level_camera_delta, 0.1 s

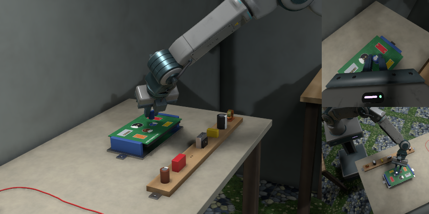R -47 409 1098, -21 75 63, 95 0 32, 17. Camera 490, -2 34 94, 100 4 0

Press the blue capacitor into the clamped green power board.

R503505501500500500484
